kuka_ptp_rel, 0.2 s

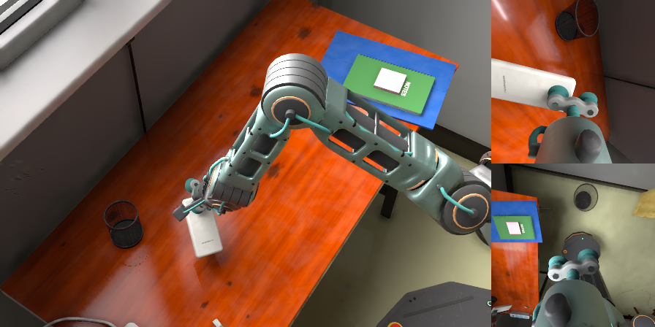R joints 158 27 40 109 62 -51 4, 459 -239 414, 0 1 -100, -42 -91 -1, 40. L joints 148 42 -57 114 -29 16 33, 364 666 155, 54 29 -79, 82 3 57, 0. Torso joints 670. Camera -454 756 1414, 56 -14 -81, -26 -96 -1

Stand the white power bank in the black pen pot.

R: PTP_REL {A1 -0.07, A2 -0.03, A3 0.00, A4 -0.03, A5 -0.03, A6 0.03, A7 0.02}
L: PTP_REL {A1 2.48, A2 1.35, A3 -2.25, A4 -0.37, A5 -3.42, A6 4.90, A7 0.53}
